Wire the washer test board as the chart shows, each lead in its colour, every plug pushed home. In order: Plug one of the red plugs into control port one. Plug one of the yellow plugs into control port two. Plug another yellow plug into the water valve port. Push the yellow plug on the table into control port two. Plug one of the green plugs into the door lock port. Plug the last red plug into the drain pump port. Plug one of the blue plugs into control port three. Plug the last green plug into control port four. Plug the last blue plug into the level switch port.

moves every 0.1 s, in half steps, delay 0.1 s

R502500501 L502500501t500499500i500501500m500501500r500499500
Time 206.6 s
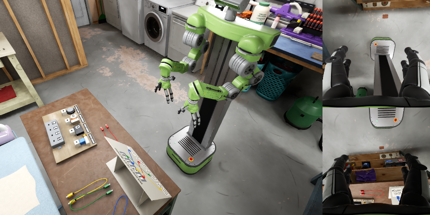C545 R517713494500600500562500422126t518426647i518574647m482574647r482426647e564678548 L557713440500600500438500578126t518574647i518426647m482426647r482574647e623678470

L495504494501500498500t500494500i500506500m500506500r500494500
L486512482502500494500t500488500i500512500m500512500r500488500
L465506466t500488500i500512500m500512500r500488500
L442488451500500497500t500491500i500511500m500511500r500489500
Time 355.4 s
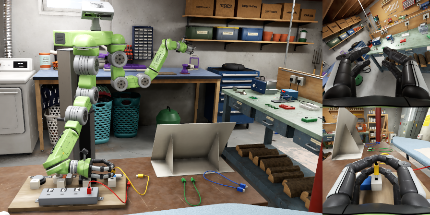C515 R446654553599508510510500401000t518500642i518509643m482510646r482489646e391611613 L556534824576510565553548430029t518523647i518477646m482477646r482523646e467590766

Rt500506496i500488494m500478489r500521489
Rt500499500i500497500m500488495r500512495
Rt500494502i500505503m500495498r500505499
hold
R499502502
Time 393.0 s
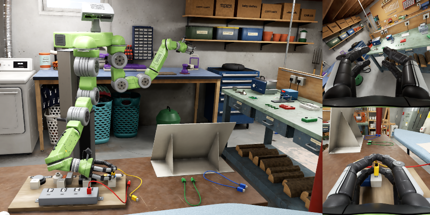C515 R447658553597520510511497401000t519496646i518505648m482510646r482489646e392613616 L556534824576510565553548430029t518523647i518477646m482477646r482523646e467590766

R492504499500500489500r500541470
R491506501499500491500
R493512501
R493518501501500498500
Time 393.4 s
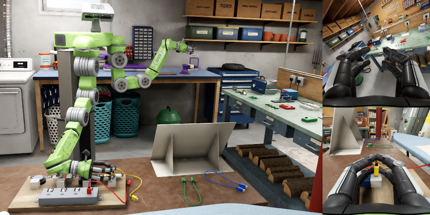C515 R446658553599513510511496401000t519496646i518505648m482510646r482489646e392614614 L556534824576510565553548430029t518523647i518477646m482477646r482523646e467590766

R493522501
R496526500
R496524500
R497526501503500503500r500542470
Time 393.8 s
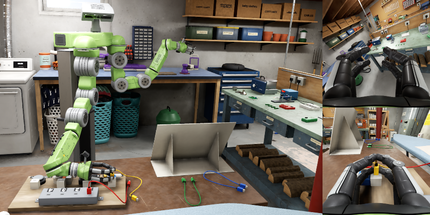C515 R445659553599512510511496401000t519496646i518505648m482510646r482489646e391614612 L555534825576510565553547430029t518523647i518477646m482477646r482523646e467590766

hold
hold
R497518501
R497510501
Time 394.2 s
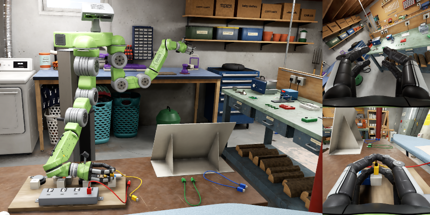C515 R445660553599512510510496401000t519496646i518505648m482510646r482489646e391614612 L555534825576510565553547430029t518523647i518477646m482477646r482523646e467590766

R497504501
R497500501
R497500501
R497500501
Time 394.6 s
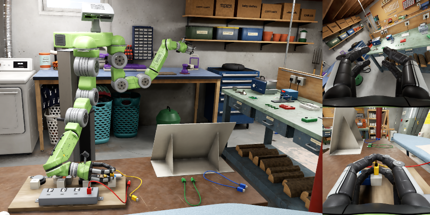C515 R445659553599513510511497401000t519496646i518505648m482510646r482489646e392614613 L556534824576510565553548430029t518523647i518477646m482477646r482523646e467590766

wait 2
Rt499531479i500456464m500460472r500541471
Rt499521486i500467476m500469481r500532480
Rt499501496i500492492m500490495r500511494
Rt500487500i500512498m500507500r500494500
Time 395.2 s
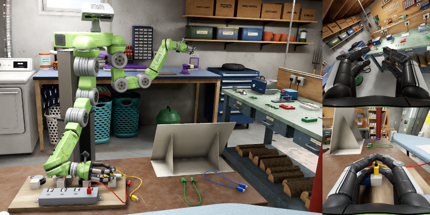C515 R445659553599513510511497401000t519495646i518505647m482511646r482489646e392614613 L556534824576510565553548430029t518523647i518477646m482477646r482523646e467590766

Rt500485501i500515500m500509501r500492501
Rt500485502m500510501r500491501
Rt500493501i500508501m500506501r500494501
Rt500499500m500502500r500498500
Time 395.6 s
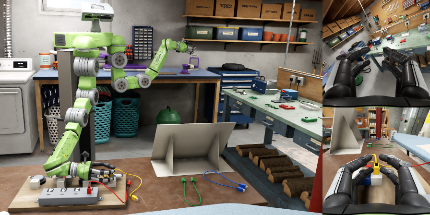C515 R445659553599513510511497401022t519480647i518518647m482519647r482481647e392614613 L556534824576510565553548430029t518523647i518477646m482477646r482523646e467590766

R496496500t500499500i500503500m500502500r500498500
R477492499t500493500i500509500m500507500r500493500
R453484497t500487500i500514500m500513500r500487500
R431476492497498501500t500486500i500515500m500514500r500486500
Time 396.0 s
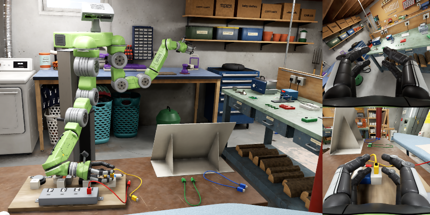C515 R442658553599513510511497401032t519476647i518523647m482523647r482477647e390613613 L556534824576510565553548430029t518523647i518477646m482477646r482523646e467590766

R421472490491492505500
R433470489477478514500
R452472486464466524500i500502500
R469472480458458526500
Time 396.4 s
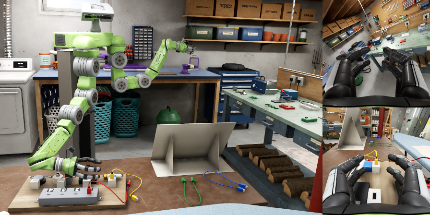C515 R426652550595525520525483405056t519464647i518536647m482535647r482465647e384607606 L555534824576510565553548430029t518523647i518477646m482477646r482523646e467590766

R482474477458456526500t500503500i500497500m500497500r500503500
R490474474460454526500t500509500i500491500m500491500r500509500
R493474475461452525500t500512500i500488500m500488500r500512500
R494474478462452523500t500504499i500494499m500494499r500506499
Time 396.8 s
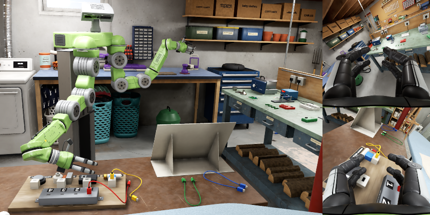C515 R423648545580547537555467424046t519469647i518531647m482531647r482469647e387597594 L556534823576510565553548430029t518523647i518477646m482477646r482523646e467590766

R494476478465452522500t500515496i500479494m500479494r500521494
R495478476466450523500t500503500i500497500m500497500r500503500
R495478476468448523500t500510498i500487497m500487497r500513497 L498500504
R493478475471448522500t500496502i500506503m500506503r500493503
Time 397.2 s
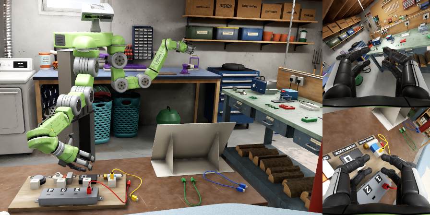C515 R422644540554570547583462460022t519480645i518518645m482518645r482483645e393587586 L555534823576510565553548430029t518523647i518477646m482477646r482523646e467590766

R493478475471446522500m500505502
R493476475475446524500r500493502
R492474473476446525500
R491472470478444525500r500499500
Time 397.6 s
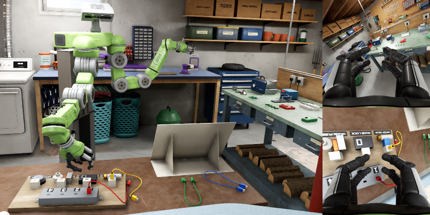C515 R419640533517587546597476510030t519477647i518522647m482522647r482478647e402578581 L556534823576510565553548430029t518523647i518477646m482477646r482523646e467590766

R492472468483444525500
R491472466487450525500
R491472466490458524500
R494474469492468518500
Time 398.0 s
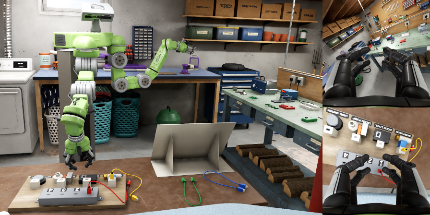C515 R417635526488591539590494544030t519477647i518523647m482523647r482477647e411574577 L556534823576510565553548430029t518523647i518477646m482477646r482523646e467590766

R495480476494478513500
R494488489495488507500
R496496498
hold
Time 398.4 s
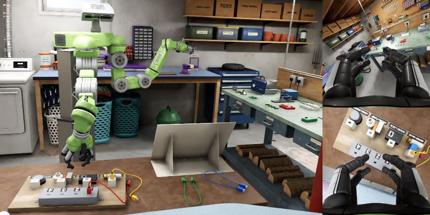C515 R415631521475591533583502556030t519477647i518523647m482523647r482477647e413574576 L556534823576510565553548430029t518523647i518477646m482477646r482523646e467590766

R498498504500500500500
hold
B500500501
B504500510
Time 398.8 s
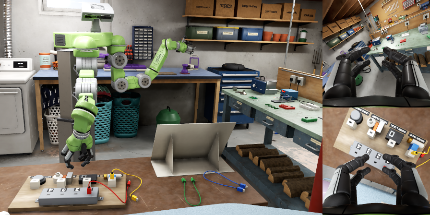C515 R416631521475591533583502556030t519477647i518523647m482523647r482477647e414574576 L555534824576510565553548430029t518523647i518477646m482477646r482523646e467590766

B510500527
B517500545
R507498503 B521501556
B523501560
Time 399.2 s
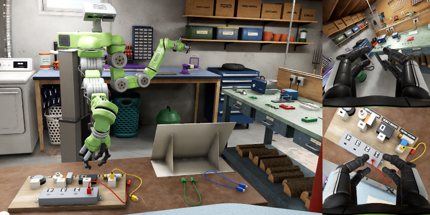C515 R443631524472591530575502566030t519477647i518523647m482523647r482477647e435573578 L545533841567510573561548437029t518523647i518477646m482477646r482523646e465590773

B521501556
B517501545
B511500528
hold
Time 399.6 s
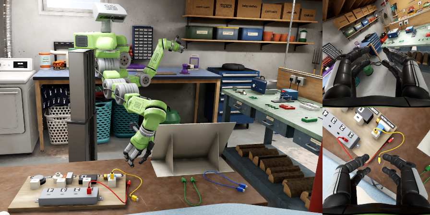C515 R476631532467591525566503575030t519477647i518523647m482523647r482477647e459574584 L535535860557510582569548446029t518523647i518477646m482477646r482523646e463590781

hold
hold
hold
hold
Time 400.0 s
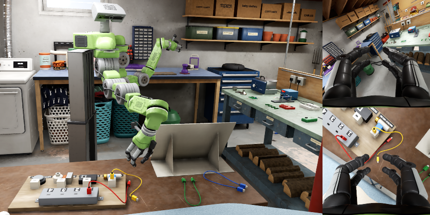C515 R475631531468591526566502575030t519477647i518523647m482523647r482477647e460574584 L532533859557510582570548446029t518523647i518477646m482477646r482523646e463590781

hold
hold
hold
hold
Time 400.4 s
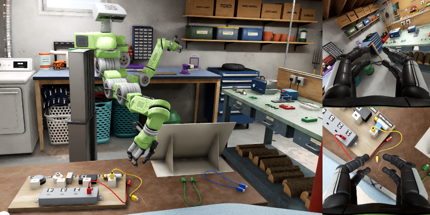C515 R476631531468591525566502575030t519477647i518523647m482523647r482477647e460573584 L534534859557510582569548446029t518523647i518477646m482477646r482523646e463590781

R496500502 L494500501
R499508502e503510500 L498510503e503510500
R500520503e503522500 L500524503e503522500
R499534504e502536501 L500538503e501534498
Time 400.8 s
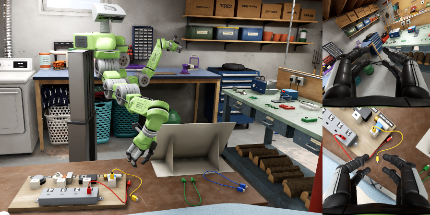C515 R475634531468591526566502575030t519477647i518523647m482523647r482477647e460576584 L534536859557510582569548446029t518523647i518477646m482477646r482523646e463593781

R500544503e502546501 L499548504e498544499
R499550502e501552498 L498552503e498550499
R496546502e500548500 L496548502e498548499
R496538502e500540500 L496540502e500540500
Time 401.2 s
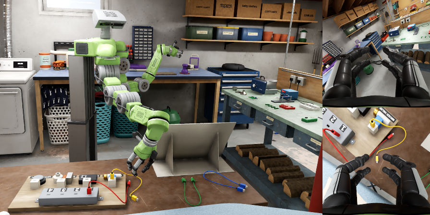C515 R476645531468591525566502575030t519477647i518523647m482523647r482477647e460587584 L534547859557510582569548446029t518523647i518477646m482477646r482523646e462603780

R498536503e500538500 L496538502e502538501
R498536503e502538501 L498538503e502538501
R498536503e500538500 L498538503e502538501
R499534502e501536498 L498536503e502536501
